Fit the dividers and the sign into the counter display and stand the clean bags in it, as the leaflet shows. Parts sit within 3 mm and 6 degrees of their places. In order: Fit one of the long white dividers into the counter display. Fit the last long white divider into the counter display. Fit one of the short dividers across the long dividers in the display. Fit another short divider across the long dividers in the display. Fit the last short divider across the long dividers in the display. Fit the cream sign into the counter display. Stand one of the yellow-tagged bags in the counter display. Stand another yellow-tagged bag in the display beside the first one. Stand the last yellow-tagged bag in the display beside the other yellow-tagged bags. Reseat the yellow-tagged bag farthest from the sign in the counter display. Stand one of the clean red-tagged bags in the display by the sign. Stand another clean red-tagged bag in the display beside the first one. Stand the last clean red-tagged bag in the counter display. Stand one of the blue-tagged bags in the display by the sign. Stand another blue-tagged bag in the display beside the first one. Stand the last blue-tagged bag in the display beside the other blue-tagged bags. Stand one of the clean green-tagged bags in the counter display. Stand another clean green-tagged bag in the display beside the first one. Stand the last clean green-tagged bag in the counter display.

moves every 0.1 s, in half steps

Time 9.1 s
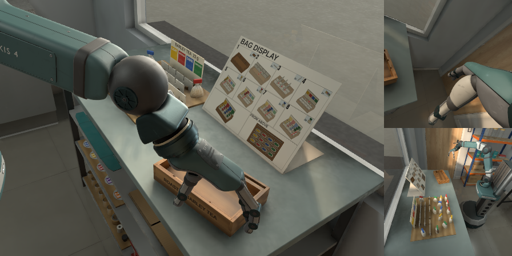C535 R511602335500600500595500469096t515488623i521606624m504606625e398543368

hold
B499500504
B496500514
B492500529
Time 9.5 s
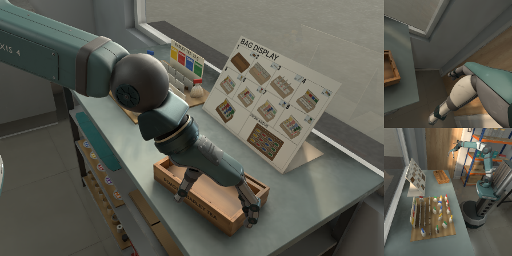C535 R511602339500600500596500471096t515488623i521606624m504606625e398543368

R499498502 B488500543
B485499555
R499500502 B482499564
R499500502 B480499570
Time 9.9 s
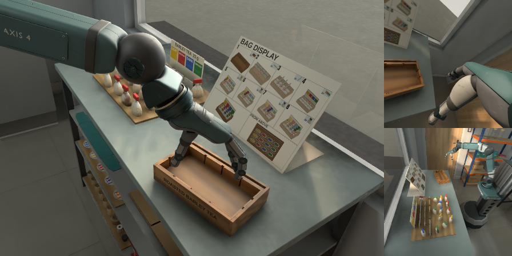C535 R508602366500600500599500488096t515488623i521606624m504606625e392543374

B479499574
B479499575
B480499573
B481499567
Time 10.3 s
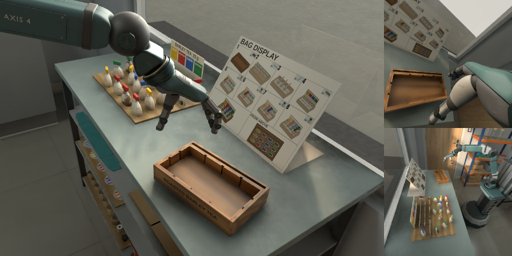C535 R498602398500600500599500510096t515488623i521606624m504606625e383543381

B484499559
B487499548
B490499535
R500500500 B494500521
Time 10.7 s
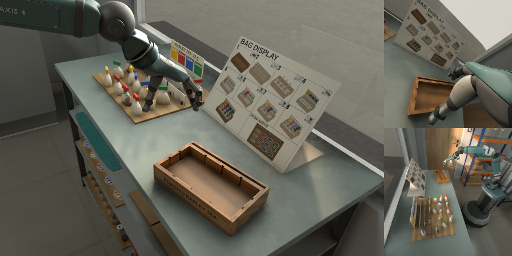C535 R489602415500600500597500522096t515488623i521606624m504606625e376543384

R501500498
R503502499
hold
hold
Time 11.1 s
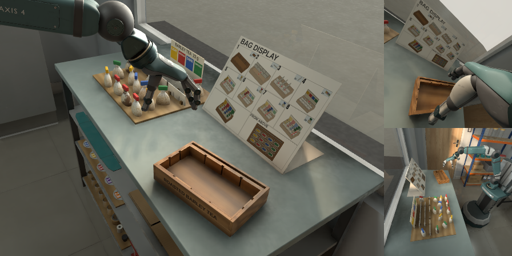C535 R489602416500600500597500524096t515488623i521606624m504606625e376543384

hold
hold
B501500501
B504500507
B510500517
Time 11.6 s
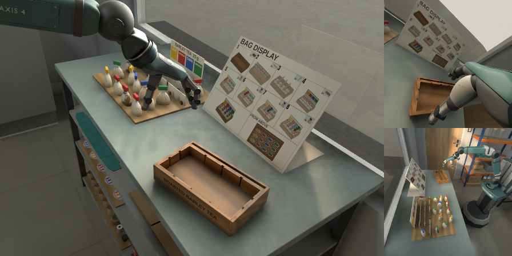C535 R489602417500600500597500524096t515488623i521606624m504606625e376543385

B517500527
B523501537
R501500503 B528501547
B534502554
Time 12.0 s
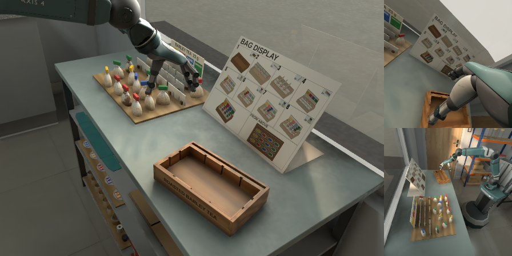C535 R488602437500600500594500533096t515488623i521606624m504606625e379543397

R499500502 B539502561
B542503567
B545503573
B548503577
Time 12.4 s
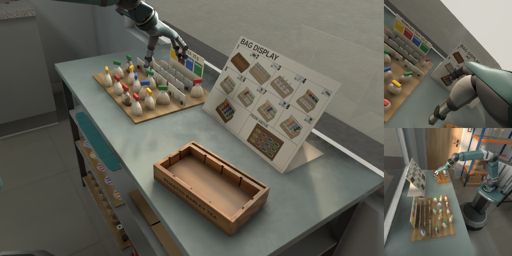C535 R479602486500600500585500553096t515488623i521606624m504606625e382543421

R499502502 B550504578
B550504581
B550504580
B549504577
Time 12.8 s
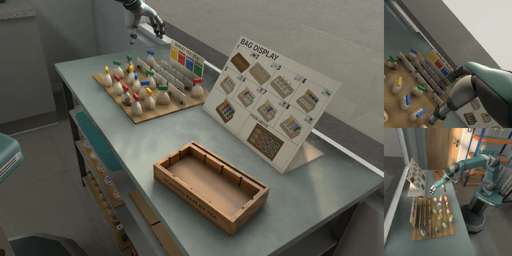C535 R458602537499600500570500571096t515488623i521606624m504606625e379543450

B548503574
B545503570
B541503567
B536503559
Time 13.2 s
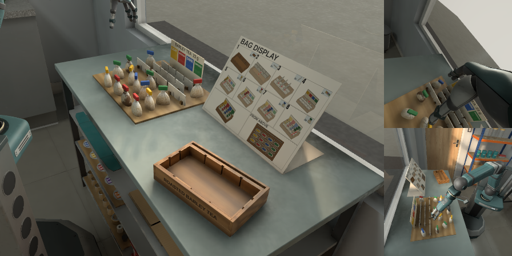C535 R429603577499600500553500585096t515488623i521606624m504606625e371543475

R501498498 B532502550
B527502541
B520501532
R501498498 B514501522
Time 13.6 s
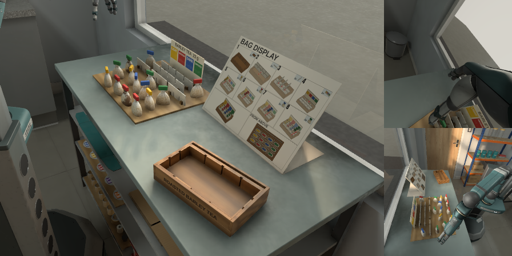C535 R408602597500600500541500591096t515488623i521606624m504606625e363543489

B508501513
R503500499
R501500498
hold
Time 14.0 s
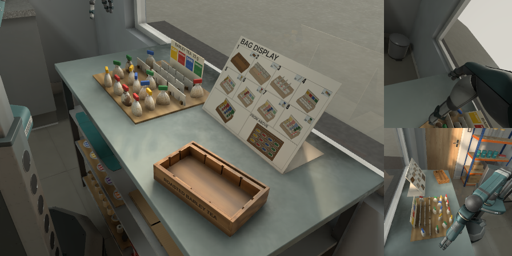C535 R405602600500600500540500592096t515488623i521606624m504606625e362543491

hold
hold
hold
hold
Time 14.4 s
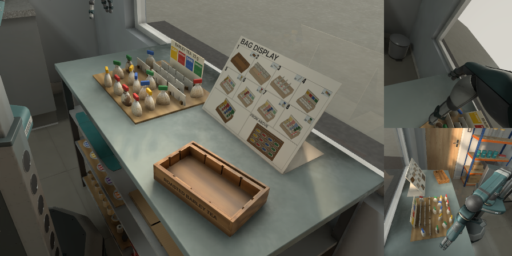C535 R404602600500600500539500592096t515488623i521606624m504606625e362543491

R519508495502504501500t500510501i500490501m500489500 B500500500
R543520490503508499500t500512501i500488501m500488500
R569532481505514498500t500513501i500487501m500488500
R587540473507518499500t500512500i500489500m500488500
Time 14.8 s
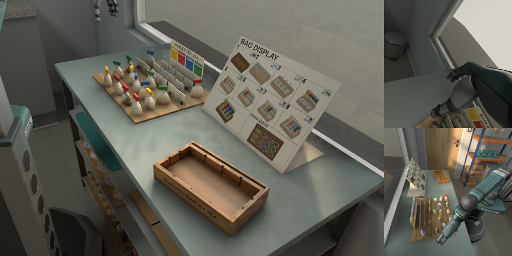C535 R412606598500600502545498589080t515499624i521594626m504595625e364543491

R596542468508520497500t500512500i500489500m500488500
R598544463508520497500t500512500i500490500m500488500
R598544458508520497500t500512500i500489500m500488500
R596542456506520496500t500511500i500488500m500488500
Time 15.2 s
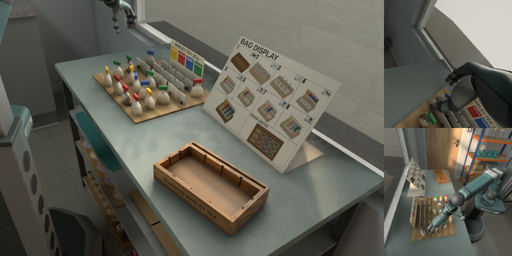C535 R433616591503600508558492581053t515513625i521581626m504581625e370544490

R595542453506520496500t500509500i500488500m500488500
R593542448506520496500t500509500i500487500m500488500
R590544444507520494500t500509500i500494500m500495500
R590542444507518494500t500509500i500494500m500494500
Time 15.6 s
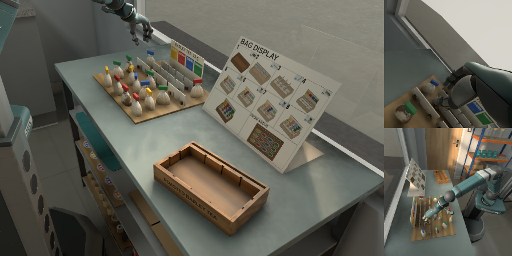C535 R452625581506599512568487572027t515524625i521566626m504567626e377546490

R588544439506518496500t500504500
R585542436506520496500t500500499m500499500
R582540434507518494500t500507498i500494498m500497499
R576540436507518494500t500502500i500500499m500499500
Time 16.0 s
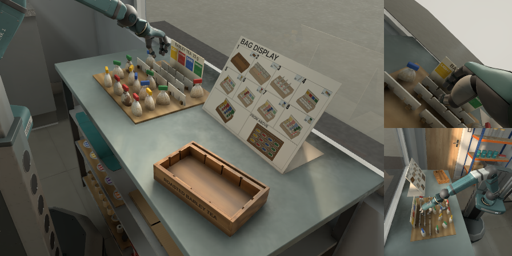C535 R470634569511598515577482561019t515529624i521563625m504564625e384549488

R561532447504514495500i500501500
R542522461502510496500
R522510479
hold
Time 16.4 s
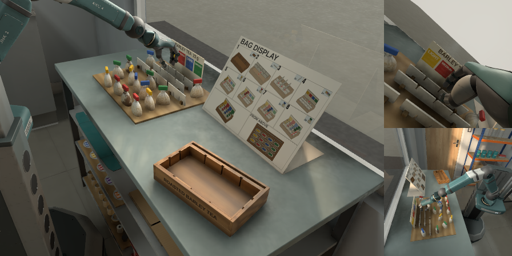C535 R479639561515598516581479554018t515531624i521564625m504563626e389551487

hold
hold
hold
R498512499
R496526498
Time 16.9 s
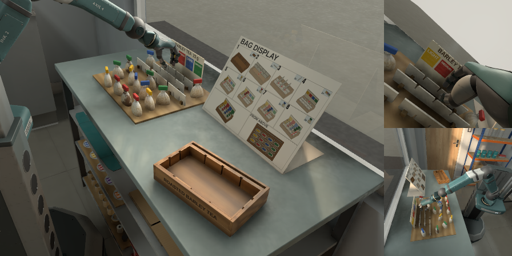C535 R480640560515598516581478554018t515530624i521564625m504563626e389552487

R494540498
R496548498
R498542499
R498530499
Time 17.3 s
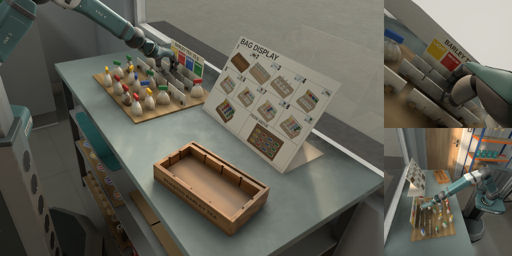C535 R479649560515598516581479554018t515530624i521564625m504563626e392554489

R498514499
R500506500
hold
Rt500505500i500495500m500494500
